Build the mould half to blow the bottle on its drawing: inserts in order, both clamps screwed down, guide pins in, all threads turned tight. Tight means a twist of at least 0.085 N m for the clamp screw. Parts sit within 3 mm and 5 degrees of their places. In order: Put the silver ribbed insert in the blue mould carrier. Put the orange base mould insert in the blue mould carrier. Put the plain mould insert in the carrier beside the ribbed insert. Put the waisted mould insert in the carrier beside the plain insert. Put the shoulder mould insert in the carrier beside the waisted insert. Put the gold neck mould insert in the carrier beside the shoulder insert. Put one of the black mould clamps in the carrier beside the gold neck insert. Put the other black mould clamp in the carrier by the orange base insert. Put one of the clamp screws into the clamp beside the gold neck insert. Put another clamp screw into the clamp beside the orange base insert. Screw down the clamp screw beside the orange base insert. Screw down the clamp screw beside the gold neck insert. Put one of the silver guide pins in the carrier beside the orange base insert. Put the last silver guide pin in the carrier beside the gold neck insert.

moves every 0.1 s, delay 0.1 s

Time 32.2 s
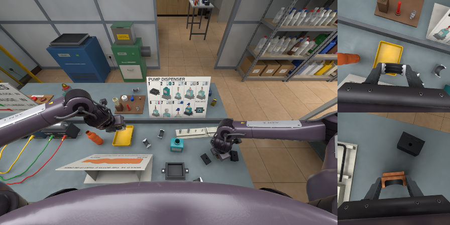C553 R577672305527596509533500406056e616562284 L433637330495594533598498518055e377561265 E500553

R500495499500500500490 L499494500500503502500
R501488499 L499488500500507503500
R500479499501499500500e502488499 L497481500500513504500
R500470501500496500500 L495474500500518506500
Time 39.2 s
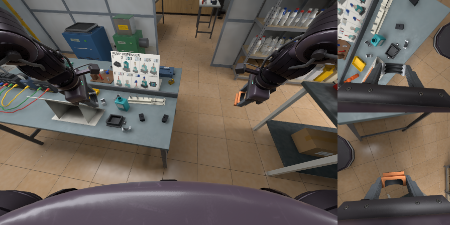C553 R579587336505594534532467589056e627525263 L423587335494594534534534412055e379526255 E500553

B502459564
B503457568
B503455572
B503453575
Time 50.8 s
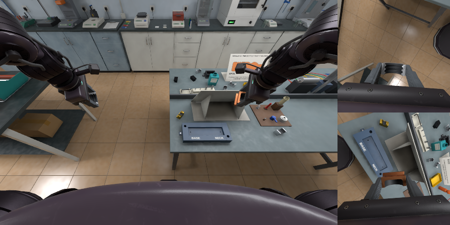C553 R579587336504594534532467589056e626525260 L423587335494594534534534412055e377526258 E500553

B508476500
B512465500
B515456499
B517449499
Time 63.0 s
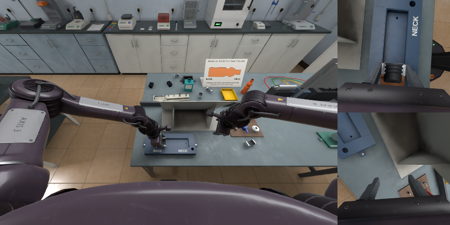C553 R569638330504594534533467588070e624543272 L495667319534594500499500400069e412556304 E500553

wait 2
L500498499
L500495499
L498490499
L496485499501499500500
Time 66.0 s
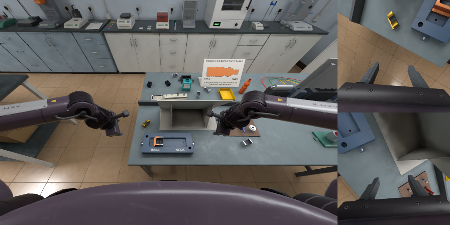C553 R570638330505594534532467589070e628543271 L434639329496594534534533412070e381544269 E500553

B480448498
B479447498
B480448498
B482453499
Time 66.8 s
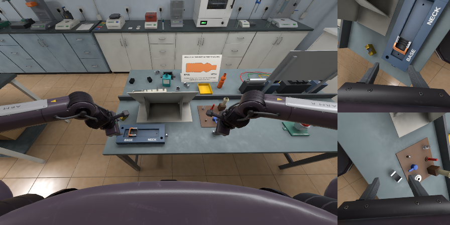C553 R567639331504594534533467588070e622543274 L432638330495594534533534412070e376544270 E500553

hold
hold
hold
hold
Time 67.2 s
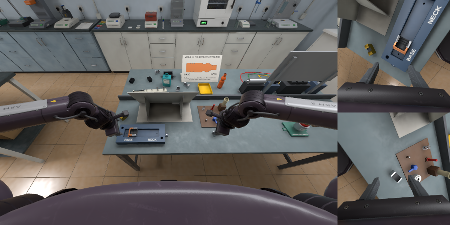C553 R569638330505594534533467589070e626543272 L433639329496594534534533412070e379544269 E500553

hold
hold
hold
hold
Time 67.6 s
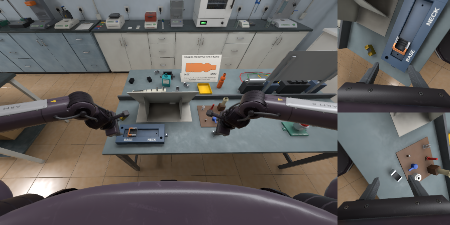C553 R569639331504594534533467588070e624543272 L433638330495594534534534412070e378544270 E500553

hold
R502501499500502501500
R504502500500505503500
R507506503500510505500
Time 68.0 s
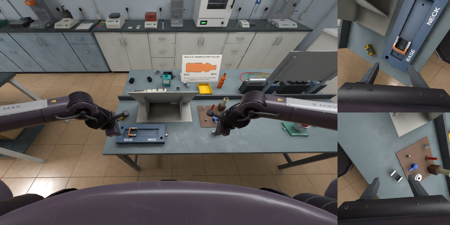C553 R570639331504594533537468587070e625543271 L433639330495594534534534412070e378544269 E500553

R509509505500514508500
R511513506500519510500
R514516508500523511500
R515518508500523512500
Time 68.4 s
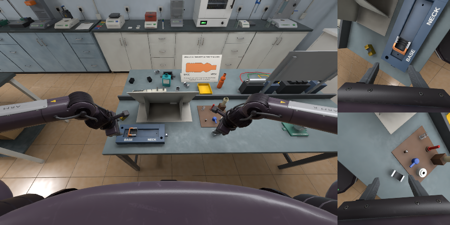C553 R574645334500595533564475573070e627547268 L433639330495594534534534412070e378544269 E500553

R515519508500523513500
R515521508499524513500
R514521508499523512500
R512518507499519510500
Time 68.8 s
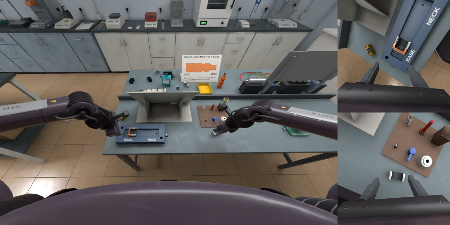C553 R581655338493594533589491545070e628551266 L433638330495594534534534412070e378544269 E500553

R509515505499515508500
R505510503499510505500
R503504501500505502500
R501501500500502501500
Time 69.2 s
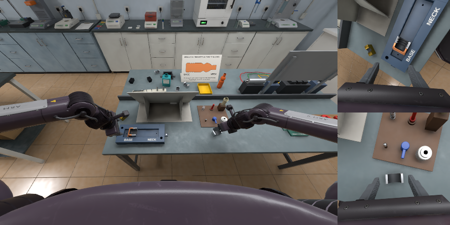C553 R584660340490594532596500529070e627552266 L433639330495594534534534412070e378544269 E500553

hold
hold
R500505498
R499511498
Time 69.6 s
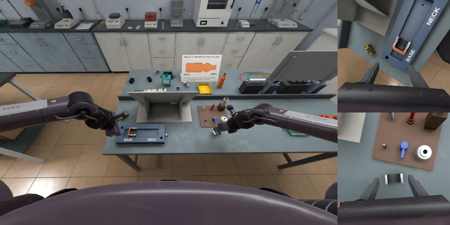C553 R584661340490594532596500529070e627553267 L433639330495594534534534412070e378544269 E500553

R499517498
R500521498
R500521498
R500517498
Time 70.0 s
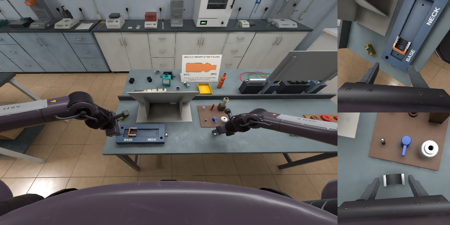C553 R584670340490594532596500529070e626556270 L433639330495594534534534412070e378544269 E500553

R500511499
R500507499
hold
hold
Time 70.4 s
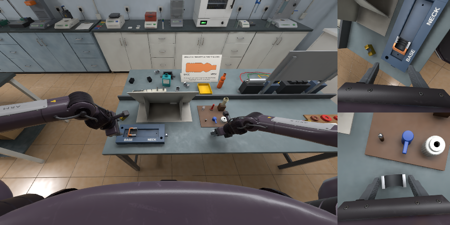C553 R584674340490594532596500529070e625557272 L433639329495594534534534412070e378544269 E500553

R500499499
hold
R500499499500500500460
R500499499500500500460
R500499499500500500460
hold
R500500499500500500460
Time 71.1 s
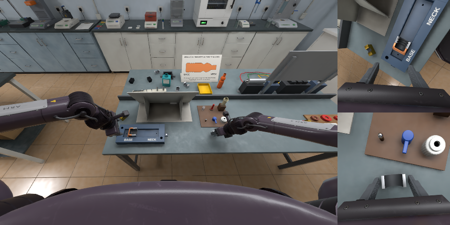C553 R584674340490594532596500529056e625557272 L433639330495594534534534412070e378544269 E500553

R500500499501500500490
R499499499501500500490
R499497499500500500490
R500492500
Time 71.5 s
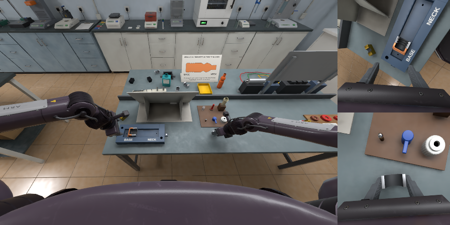C553 R584674339490594533596500529055e625557271 L433639330495594534534534412070e378544269 E500553

R500483499
R498476498500499499500
R497470497501495497500
R494467495501490494500
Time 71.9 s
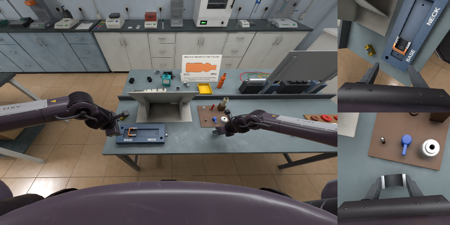C553 R583666339491594533595499531055e627554267 L433638329495594534534534412070e378544269 E500553

R490469493501484491500
R486472491502478489500
R484474490502475487500
R484476489501475486500
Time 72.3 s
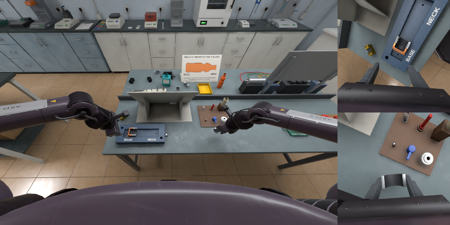C553 R579652336495594533582485556055e628551265 L433639330495594534534534412070e378544269 E500553

R484477488501474486500
R485478488500475487500
R487480490500478488500e494489514
R489484492500482490500
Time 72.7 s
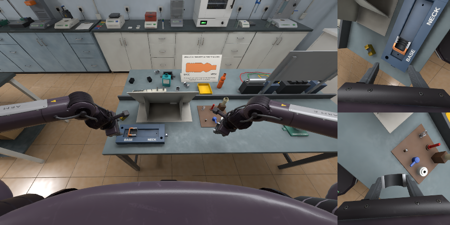C553 R572642332502594534550470581055e627547269 L433639330495594534534534412070e378544269 E500553

R492489495500488494500
R495494496500494497500
R499497498500497498500
hold
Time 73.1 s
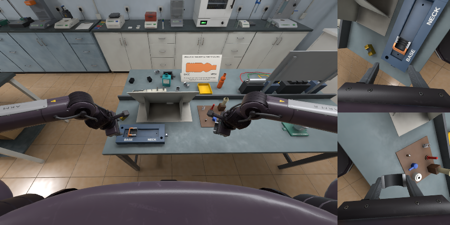C553 R569638330505594534533466588055e626545271 L433638330495594534534534412070e378544269 E500553

R500499499
hold
hold
B500505500
B500515500
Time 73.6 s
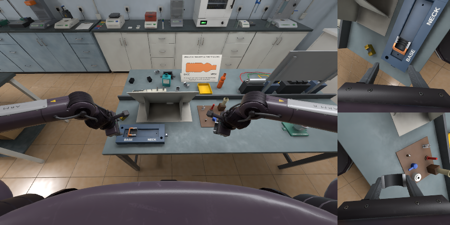C553 R569638330505594534533466588055e625545271 L433638330495594534534534412070e377544269 E500553

B500525500
B500534500
B500543501
B500550501
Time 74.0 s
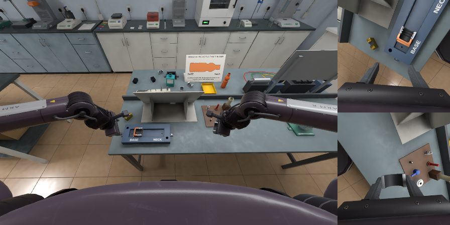C553 R568638330505594534533466588055e624545272 L432638330495594534534534412070e376544269 E500553

B501555500
B501558500
B500559500
B500558500
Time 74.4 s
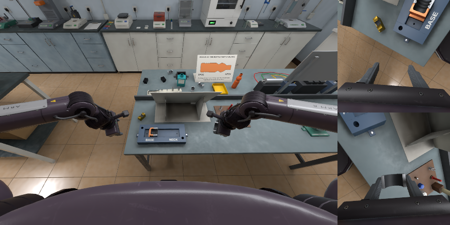C553 R569638330505594534532466588055e625545271 L433638329495594534534534412070e378544269 E500553

B500556500
B500553500
B500547501
B501540501
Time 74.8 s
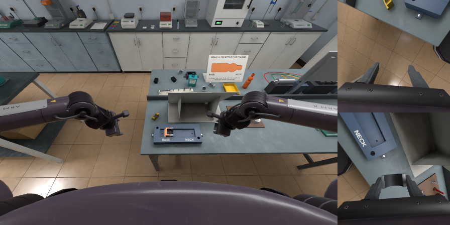C553 R569638330505594534532466588055e626545271 L433639330496594534534533412070e379544269 E500553

B501532500
B500522500
B500512500
hold
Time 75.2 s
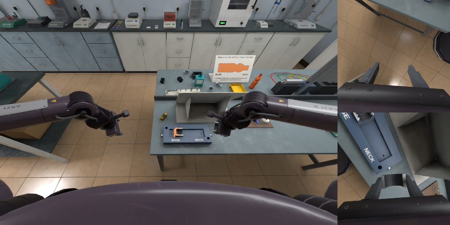C553 R570638330505594534532466588055e627545270 L434639329496594534534533412070e380544270 E500553

hold
hold
hold
hold
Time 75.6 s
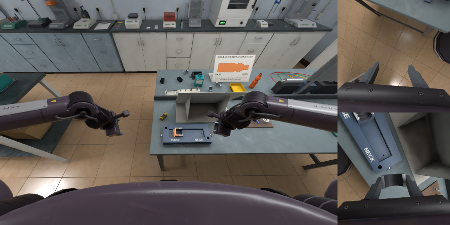C553 R569639330505594534533466588055e625545271 L433638330495594534534534412070e377544269 E500553

hold
hold
hold
hold
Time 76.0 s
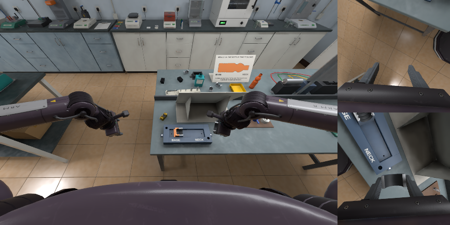C553 R569638330505594534533466588055e626545271 L433638330495594534534534412070e378544269 E500553

R495500500499499501500
R488501501497497502500
R478504503495493505500
R467508504492490507500
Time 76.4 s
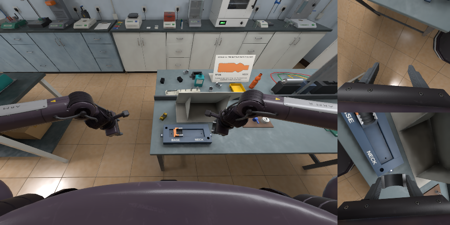C553 R564640331499595530529472591055e623545275 L433638330495594534534534412070e378544269 E500553

R459512505490488509500
R454515507490487511500
R453518507491487512500
R456520506491487512500e474511528
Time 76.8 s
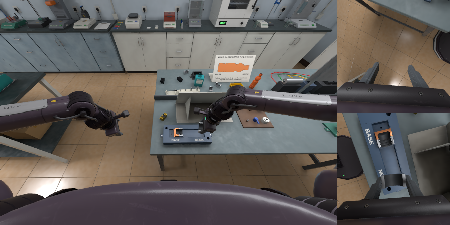C553 R544647334480597513513490599055e614548287 L433638329495594534534533412070e378544269 E500553

R463519504493489510500e476510524
R471517503495491508500
R482511502497494506500
R491505501499497504500
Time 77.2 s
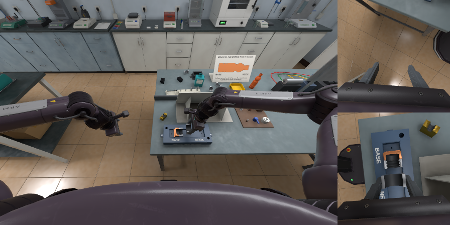C553 R531654336467595500500500600055e606552295 L433638329495594534534533412070e378544269 E500553

R497502499
hold
hold
hold
hold
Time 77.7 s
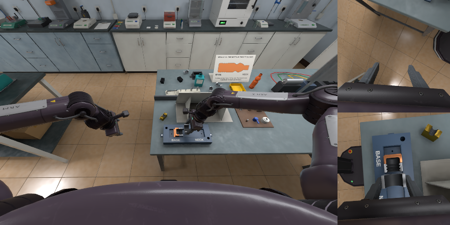C553 R530655336466594500499500600055e606553296 L433638329495594534534534412070e378544269 E500553

R501499500
hold
hold
R501499499
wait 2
R500505499
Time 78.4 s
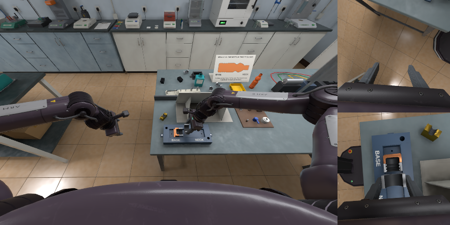C553 R530655336466594500499500600055e606553296 L433638329495594534534534412070e378544269 E500553

R500511498
R500516498
R500519499
R500518498500500500500
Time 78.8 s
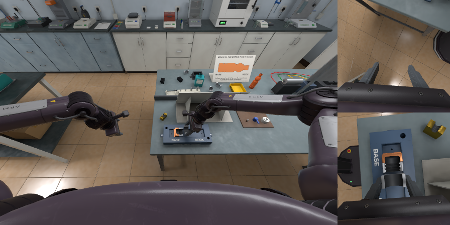C553 R530662336466594500499500600055e604557297 L433638329495594534534534412070e378544269 E500553

R500514498
R498508499
R497503499
R498501499
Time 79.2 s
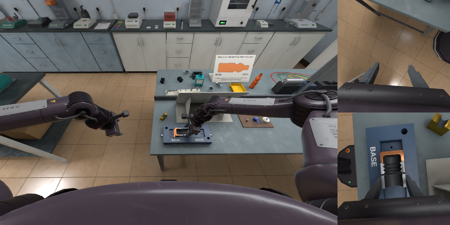C553 R529667336466594500499500600055e602559298 L433638329495594534534534412070e378544269 E500553

R499501499
hold
hold
R501500499500500500515
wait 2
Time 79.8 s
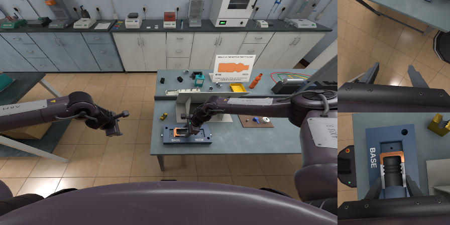C553 R528667336466594500499500600055e602559298 L433638329495594534534534412070e378544269 E500553

hold
hold
hold
hold
R500496498 L500495499500499500500
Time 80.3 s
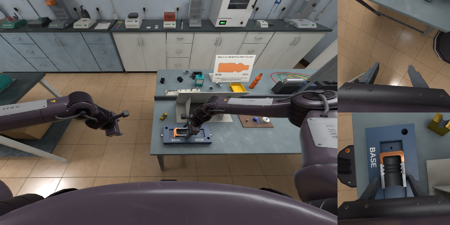C553 R528667336466594500499500600070e602559298 L433638329495594534534534412070e378544269 E500553

R500493499 L499489500500498499500
R502487499500501500500 L498480502500496498500
R503481499500502499500 L496470502500494498500
R508474499500506498500 L495459504501491497500
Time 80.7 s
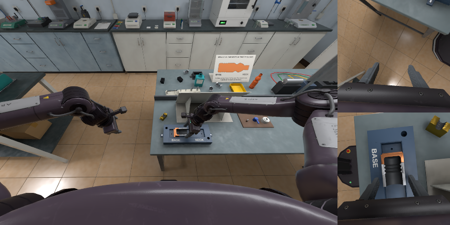C553 R529662336467594500501500600070e603557297 L432630330496594534540533414070e377542266 E500553

R515467499500510497500 L493453505501489497500
R523460499500515496500 L493450505500489497500
R528457499500519495500 L494451506500489496500e502484498
R531456499500522495500 L494459505500490497500e503481499
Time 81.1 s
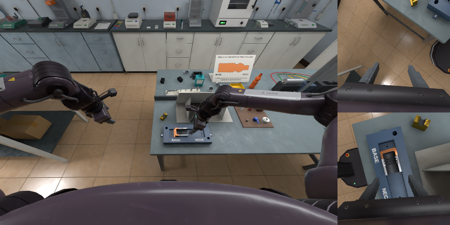C553 R538645336473596507523499597070e612549290 L429609333496594534555531423070e376537263 E500553

R532455498501523495500 L495468504500492498500e503481499
R533456498502523495500 L497479502500496499500e503486500
R534457499502524495500 L499488501500498499500e502492501
R535458499503525496500 Le502496502
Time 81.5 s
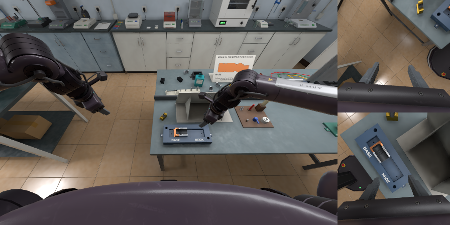C553 R553626336485597518556494583070e620542279 L427599335496594534562529427070e377532262 E500553

R535457499504525497500 L500499499
R537458499504526497500e510488479
R537460499505526498500e508485479
R532466499506523499500e505484481
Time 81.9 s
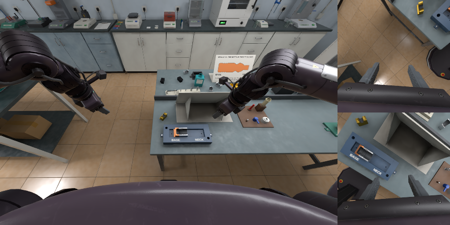C553 R569607336497596528583487554070e626537268 L427598335496594533562529427070e377531262 E500553

R526474498505518499500e503487485
R518482499503512499500e501490491
R510490499502507499500e499493497
hold
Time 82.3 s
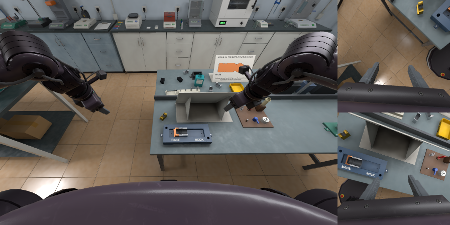C553 R577599336504594534592483535070e627533262 L427598335496594533562529427070e377531262 E500553

R501499499500501500500
R500499499
hold
hold
hold
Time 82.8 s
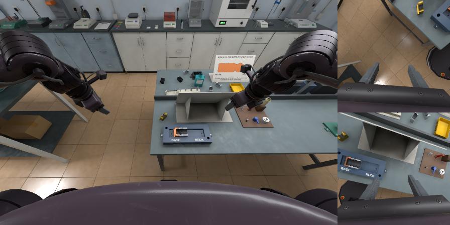C553 R577598336505594534592483534070e627532262 L427599335496594533562529427070e377531262 E500553

hold
hold
R499499498
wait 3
B500501499
B499504494
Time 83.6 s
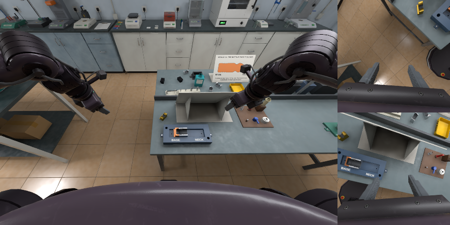C553 R577598335505594534592483534070e627532262 L427599335496594533562529427070e377531262 E500553

R500500499 B499509487
B498515480
B497520474
B497524467
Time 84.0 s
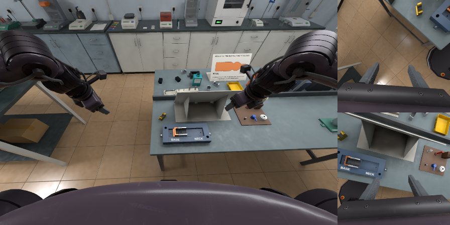C553 R577599335504594534592483534070e625532260 L427598335495594533562529427070e375531263 E500553

B497528461
B496533456
B495537450
B495540444
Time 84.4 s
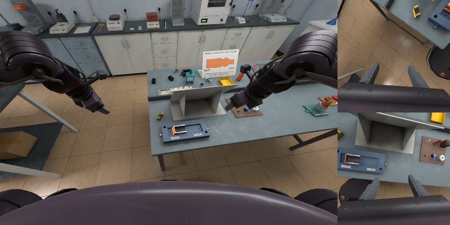C553 R577599336504594534592483534070e625532259 L427598335495594533562529427070e375531264 E500553

B496544440
B496547436
L498500500 B495550432
B495553428
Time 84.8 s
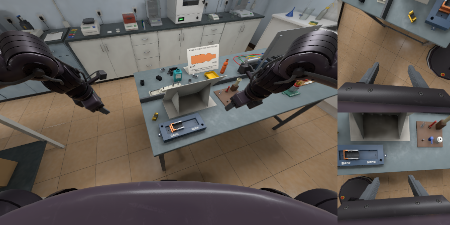C553 R577599336504594534592483534070e625532259 L427598335495594534562529427070e375531265 E500553

B495555425
B495557422
B495558421
B495559419
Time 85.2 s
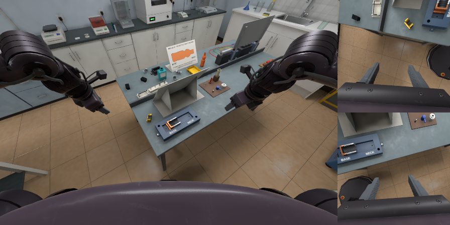C553 R577599336504594534592483534070e625532258 L427598335495594533562529427070e375531266 E500553

B495560419
B495560418
B495559419
B495559419
